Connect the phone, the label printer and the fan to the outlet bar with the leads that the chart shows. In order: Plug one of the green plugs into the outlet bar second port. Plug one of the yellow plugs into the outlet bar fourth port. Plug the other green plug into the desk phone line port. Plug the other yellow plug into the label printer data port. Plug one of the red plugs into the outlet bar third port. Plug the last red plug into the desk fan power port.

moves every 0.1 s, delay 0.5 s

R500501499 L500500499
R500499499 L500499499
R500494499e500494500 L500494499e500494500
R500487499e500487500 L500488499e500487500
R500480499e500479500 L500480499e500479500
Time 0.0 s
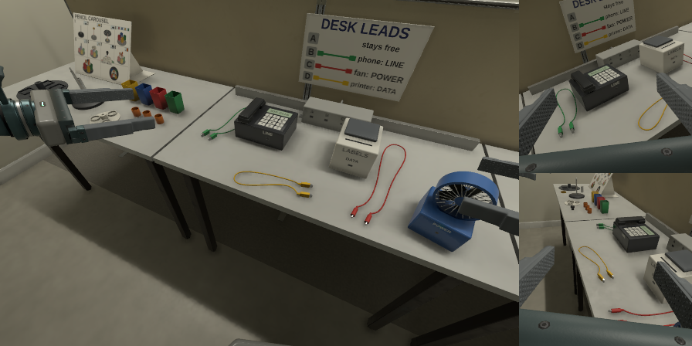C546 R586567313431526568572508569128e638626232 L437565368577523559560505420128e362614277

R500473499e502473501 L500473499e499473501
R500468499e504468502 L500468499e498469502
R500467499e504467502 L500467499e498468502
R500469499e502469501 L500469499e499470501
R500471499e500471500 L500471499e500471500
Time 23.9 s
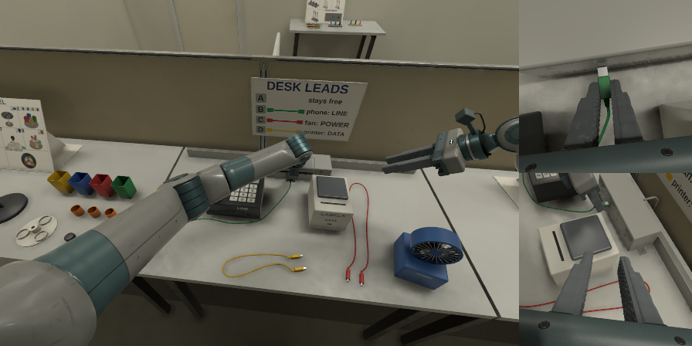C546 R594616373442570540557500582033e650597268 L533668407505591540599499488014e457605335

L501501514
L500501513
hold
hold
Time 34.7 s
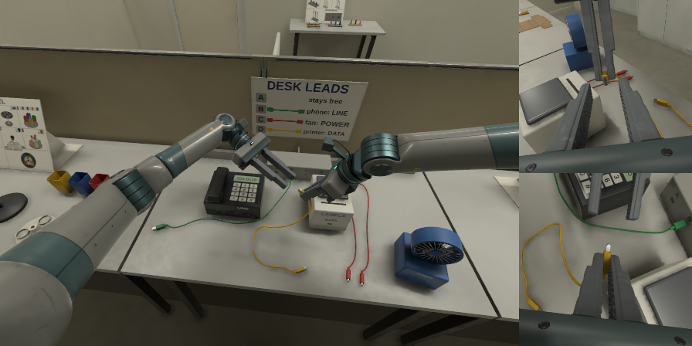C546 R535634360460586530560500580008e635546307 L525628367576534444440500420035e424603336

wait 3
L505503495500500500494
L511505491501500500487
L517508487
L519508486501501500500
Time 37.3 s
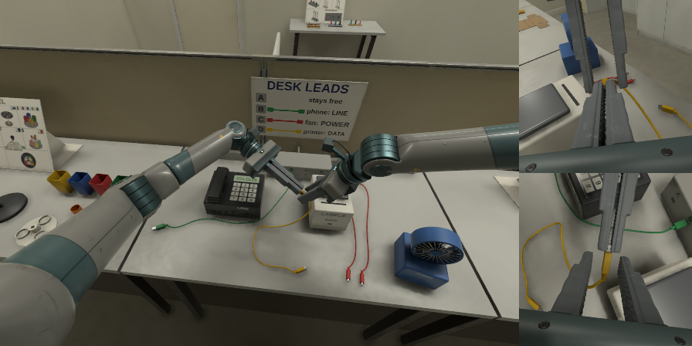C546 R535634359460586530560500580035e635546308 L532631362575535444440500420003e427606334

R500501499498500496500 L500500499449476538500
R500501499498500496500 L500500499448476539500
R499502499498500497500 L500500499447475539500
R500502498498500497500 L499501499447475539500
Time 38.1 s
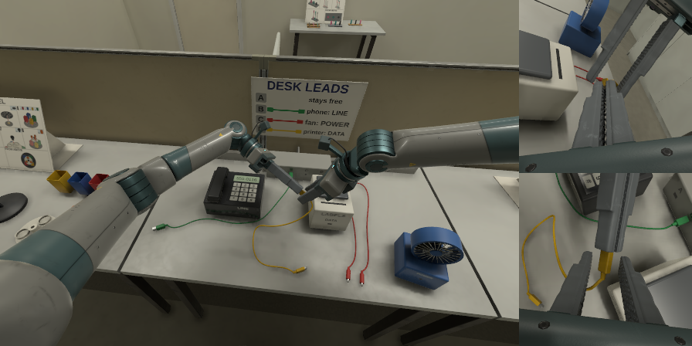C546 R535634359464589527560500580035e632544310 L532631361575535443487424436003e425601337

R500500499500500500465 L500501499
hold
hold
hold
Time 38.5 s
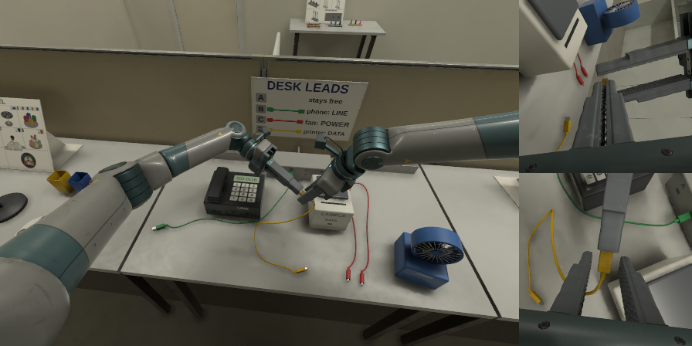C546 R535635359466590526560500580035e631543311 L532631361575534444524406475003e423599338

hold
hold
L500500499500500500523
hold
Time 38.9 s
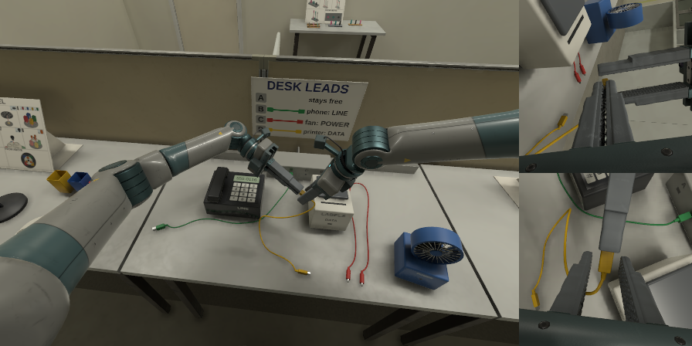C546 R535635359466591525560500580035e630543311 L532631362575535444528406479003e424598338

hold
hold
L495499502501500500500
L488496508503500500500
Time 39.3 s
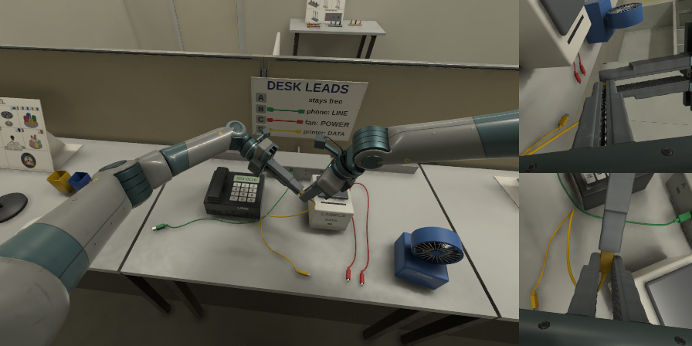C546 R535635359466591525560500580015e630543311 L532631362575535444528406479003e424598338

L477492515507500501500
L466488521512500501503
R499502502500502500500 L461487523517500502504
R497505506500505500500 L462488520521500502500
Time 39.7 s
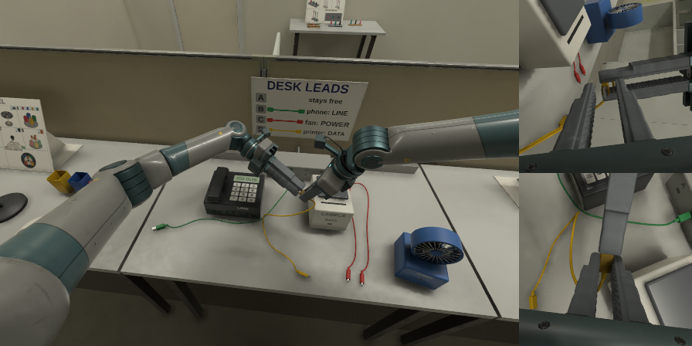C546 R535635359466591525560500580015e630543311 L532631362575535444528406479026e424598338

R495509513500510500500 L465491515524500503500
R493514519500516500500 L467493513525500503500
R491517525501520500500e479516517 L469494511525500503500
R490519529501523500500e475518519 L469494511525500503503e462480491
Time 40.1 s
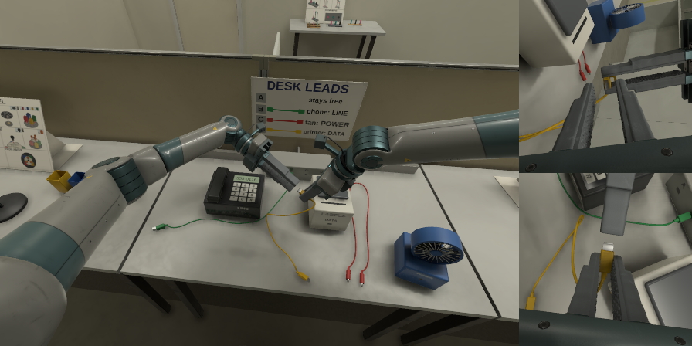C546 R535635359466591525560500580015e630543311 L527629366575539446528408474029e420595339

R490520530501524500500e473519520 L470493511525500503500
R490520531501524500500 L470493511525500503500
R492520531502524500500 L470492511525500503500
R496518532502524500500 L470492511524500503500
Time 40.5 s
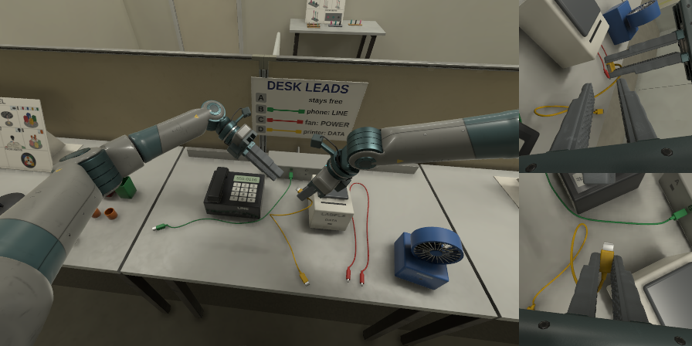C546 R534637363468591528567500575015e628545313 L515626372574553458531418452030e407588338

R501515532502525500500 L470492511524500503500
R506513532501525500500e476516512 L471492511525500503500
R510510533501524500500e479511510 L471491511525500503500
R514508533501524500500e481508509 L471490511525500503500
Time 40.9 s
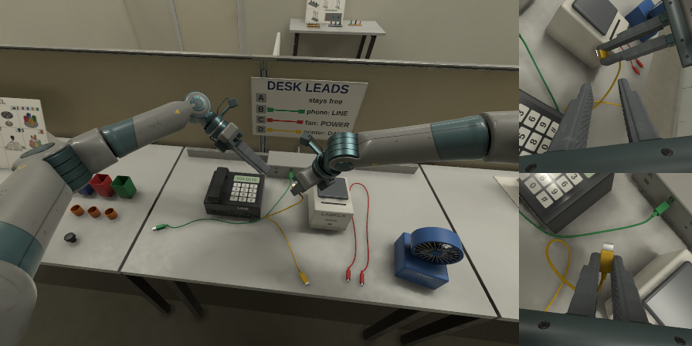C546 R531644374478591536585500552015e618553321 L504624376571566477534439429033e392581333

R516507533501524500500 L471490511525500503500
R518508532501524500500 L471490511524500503500
R515512528501520500500 L475491510521500502500
R511517521501516500500 L480493508517500502500
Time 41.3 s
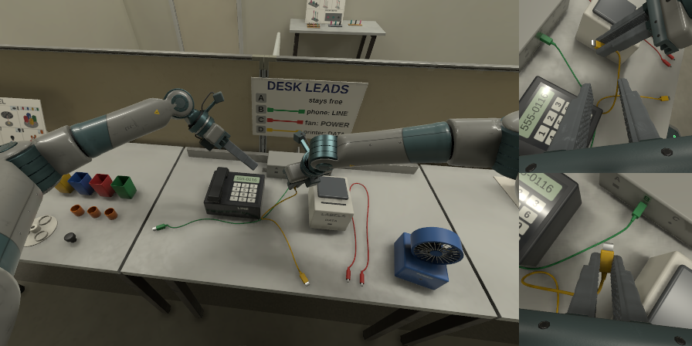C546 R531649384488590541596500527015e610559325 L495621380569572496536462415033e381577328

R506517513501510500500 L487495505512500501500
R504512506 L493497502
R502506502
hold
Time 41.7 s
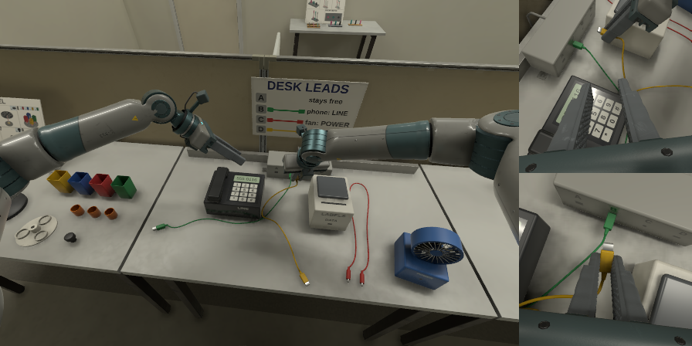C546 R535651394498590543600500504015e606560327 L486618384567573514537484408033e374575323

hold
hold
hold
hold
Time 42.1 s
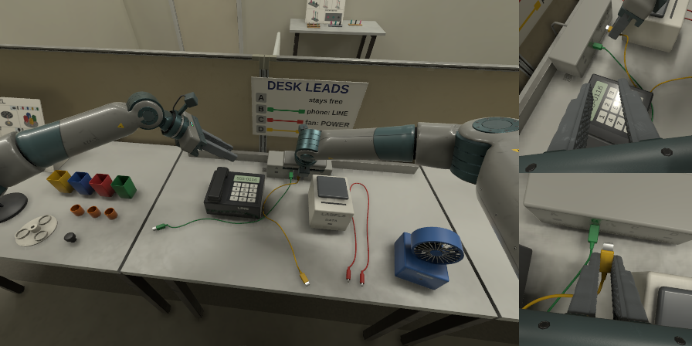C546 R538656400504590543599500490015e602565328 L481616386566571526537499407033e369574318

hold
L501501499
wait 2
R502500502497501500504
R504500504492501500500
R506499508486501501500
R508499510481500502500
R510499511479500503500
R511499510478500503500
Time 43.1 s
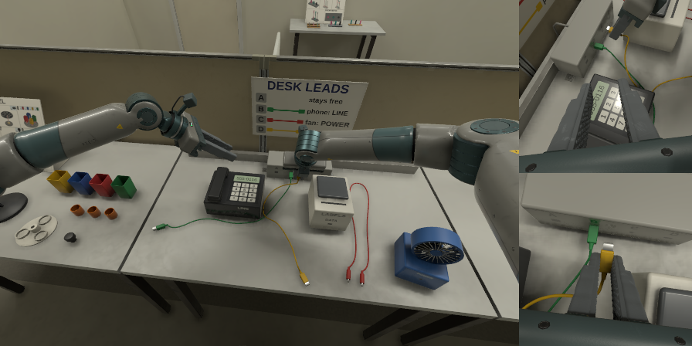C546 R538657400505590543599500489015e602565328 L481616386566571526537500407033e369574318

R519500506483500502500
R527502502488500502500
R536504498
R541506496
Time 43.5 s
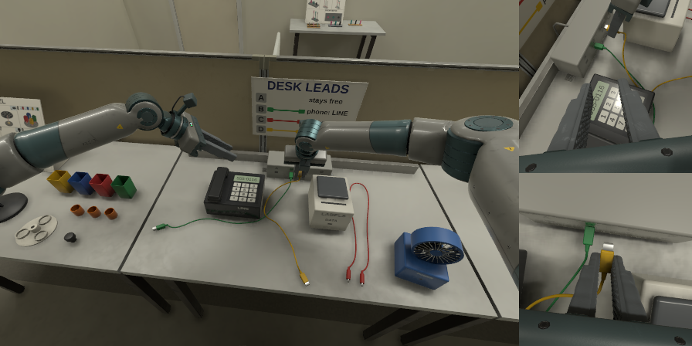C546 R541656403504596529599499488015e596564330 L481616386566571526537500407033e369574318

R541508495
R539510495
R531516496
R519521497
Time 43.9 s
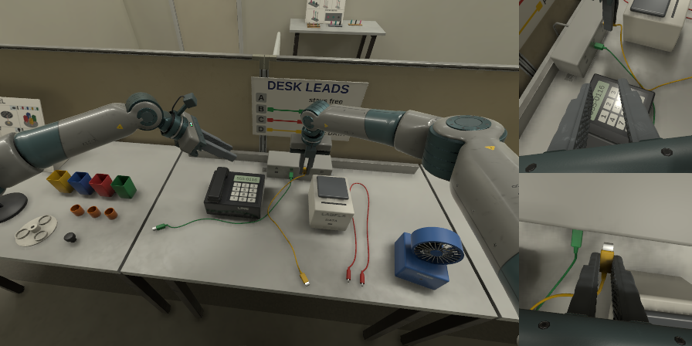C546 R546656405502599511599499488015e592566331 L481616386566571526537500407033e369574318

R510523498
R504523499e493511501
R501520499
R500515500
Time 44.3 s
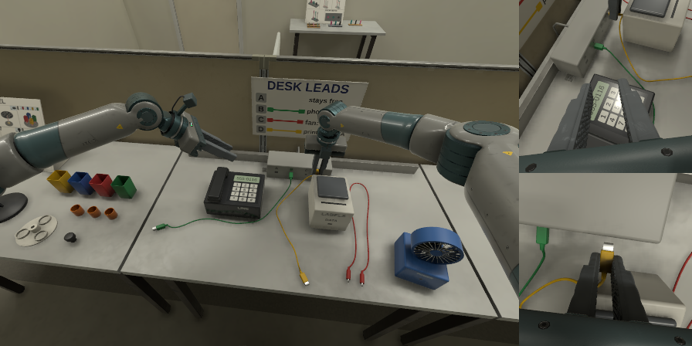C546 R559659404501600509599500488015e601568328 L481616386566571526537500407033e368574318

R500510499
R501505499
R501502502
R501501505
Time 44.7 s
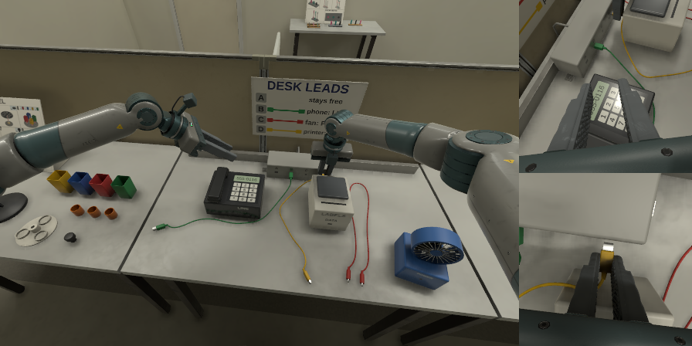C546 R563665404501600509599500488015e601571327 L481616386566571526537500407033e368574318

R501501508
R501501511
R501499513
R502500514
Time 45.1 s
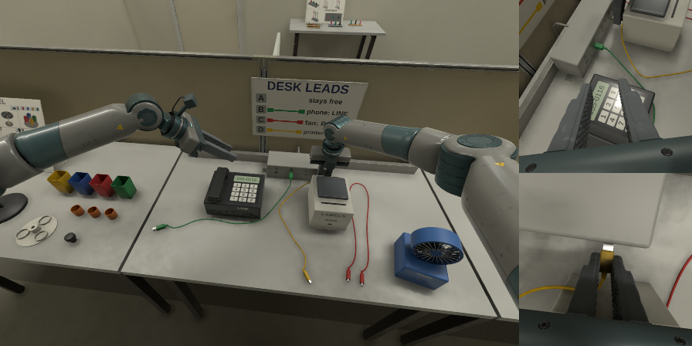C546 R563670404501600509599500488015e600573327 L481616386566571526537500407033e368574318

R502500513
hold
hold
hold
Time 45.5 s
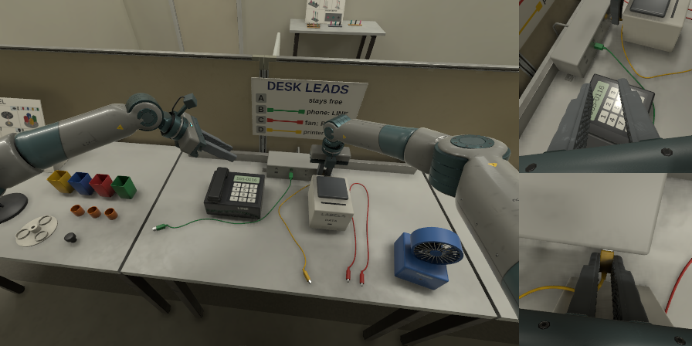C546 R563670406501600508599500488015e597574328 L481616386566571526537500407033e369574318

hold
R501500504503500500490
R501499501
R501499498
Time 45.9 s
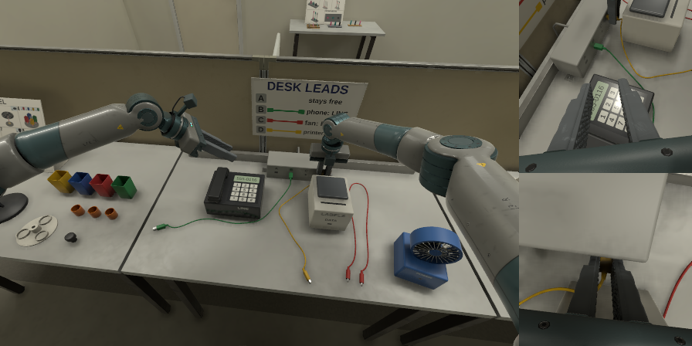C546 R563670408501600507599500488015e594575330 L481616386566571526537500407033e369574318

R500499497
R500498497501500500500
hold
hold
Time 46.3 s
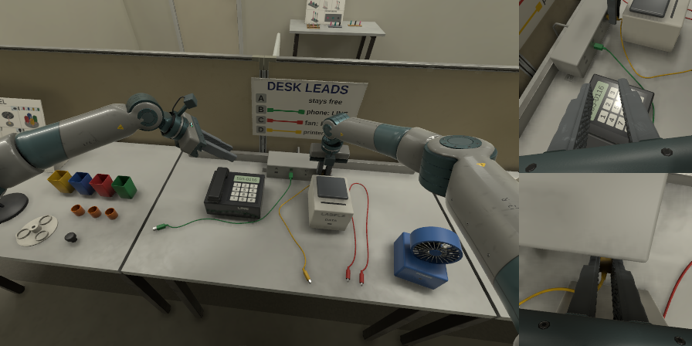C546 R563670408501600507599499488015e594575330 L481616387566571526537500407033e369574318

hold
R500499499500500500520 L496502500499495502500
R500497499 L492505501497490504500
R500489499 L486509503494482507500
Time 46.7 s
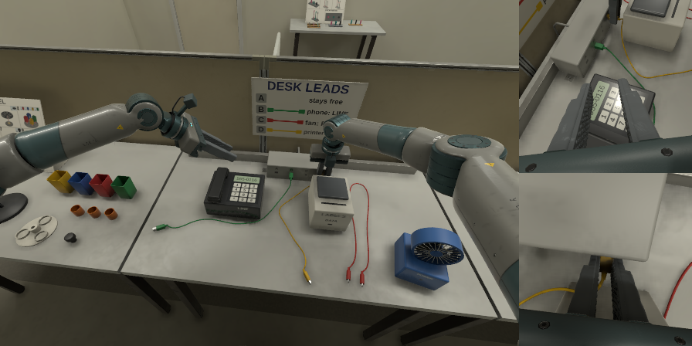C546 R563670407501600509599500488015e596574328 L481616386566571526537500407033e368574317

R500478499501499500500 L481513505492476509500
R500461498502497500500 L476515507491470511500
R501446496503496500500 L473515507490467512500
R501435495504494500500 L472515505489466512500e514493515
R504430493505492501500 L471516503489465512500
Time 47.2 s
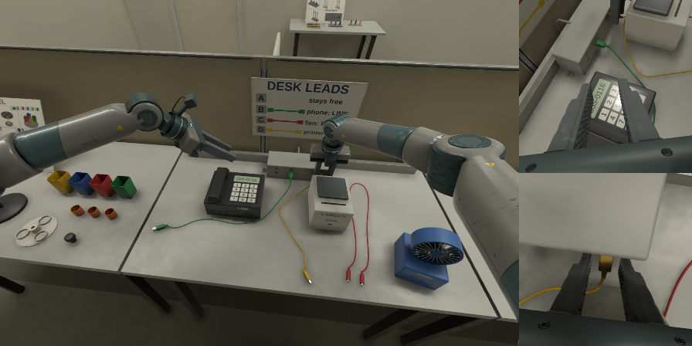C546 R563669407501600509599500488035e597574329 L480617386563572528541500409033e368574318

R506429491507488501500 L472515500489465510500
R509429489509485502500 L472515496488465509500
R511430488511482502500e544463475 L473514492488464507500
R512432487512480503500e544466472 L473514489488464506500
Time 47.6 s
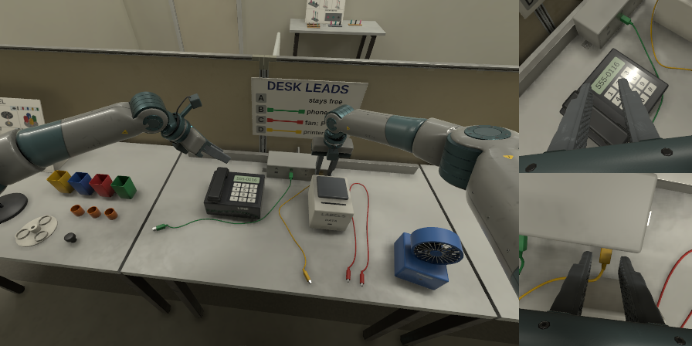C546 R563656407501599511600500491035e604564327 L472622389542583537569497428033e371572321

R513434487512479503500e543470469 L473514487489464504500
R513435486513478503500e541473467 L474515486490464503500
R514438485513478503500 L474514486491463501500
R516442482513479504500 L474514485492463500500
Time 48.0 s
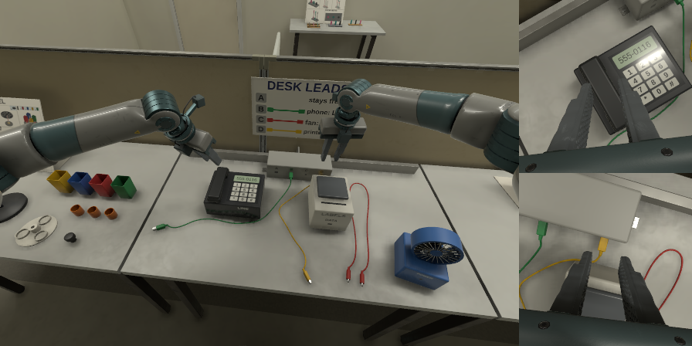C546 R565636405499598519600501502035e613553323 L464626389521590538589498455033e374571324

R522454476512479505500 L475513485493462500500
R528467469512479506500 L476513483494462499500
R534485464512478507500 L477513482496462499500e496506495
R537501460511479508500 L477512481498462500500
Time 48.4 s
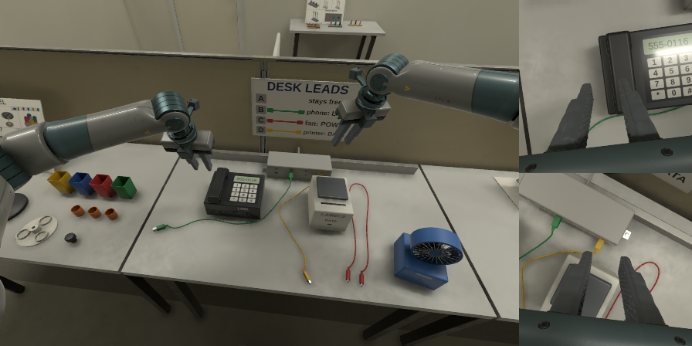C546 R569612400489594533596501528035e631541311 L454632385501596529600499499033e378573327

R535517461511479509500 L478511480499462501500
R531530464510479509500 L479511478500462501500
R527540468510479509500 L479510478500463502500
R523544472509480509500 L479510478501463502500
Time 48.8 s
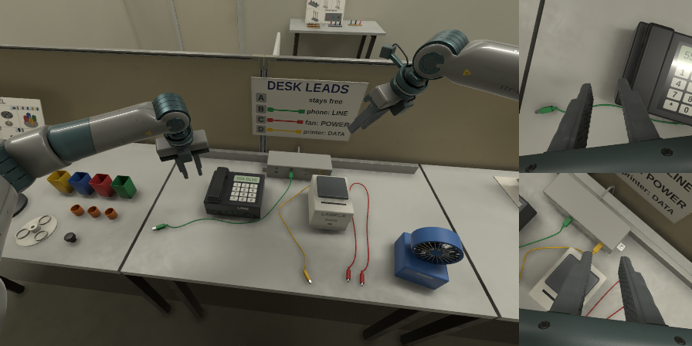C546 R575598394478589541588500547035e642540299 L447635381493597521593499536033e378574326

R519539477508483508500 L479510477501462504500
R514530482506487506500 L479511477502462505500
R509519489504492504500 L480513477502462506500e498501498
L480516478502463506500e500498500
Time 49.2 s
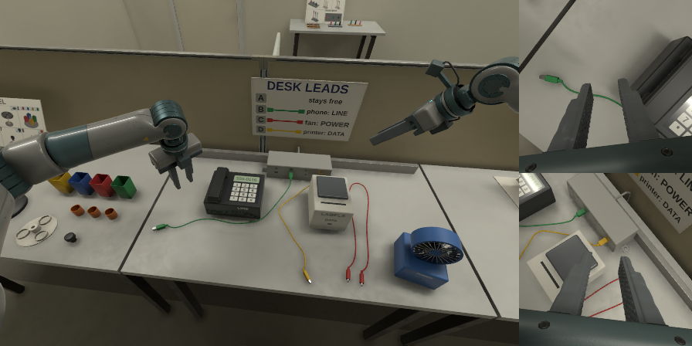C546 R587603381458580544572500569035e658551276 L439639374484598514566500575033e375578323

L482523481501464506500e502501501
L485531485500467506500e505512500
L489534490500473506500
L492531493500479505500
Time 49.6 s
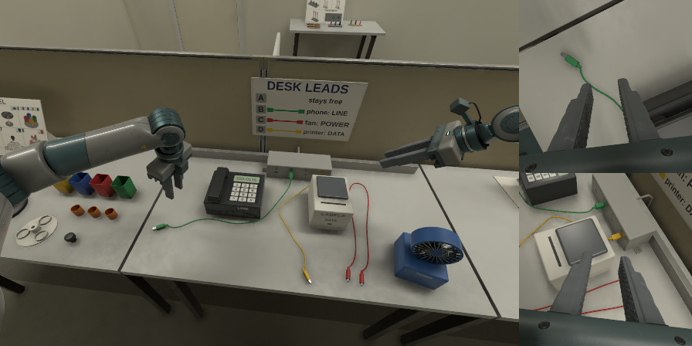C546 R593614375445573541560500580035e661558268 L433642368477597508535501594033e374580322

L495521496500487503500
hold
hold
hold
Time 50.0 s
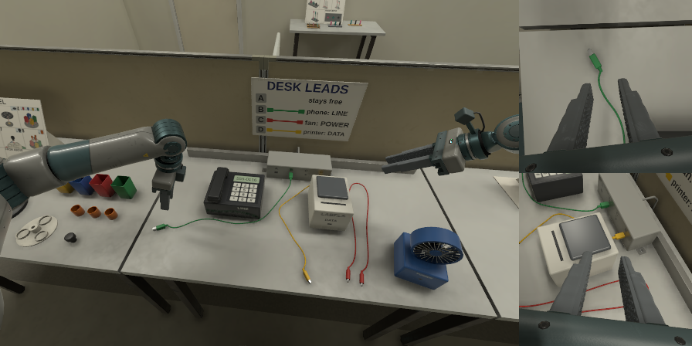C546 R594616373442571540557499582035e662560267 L427650362469595497491500600033e375583321

L500501499
hold
L499502499500500500497
L495507498
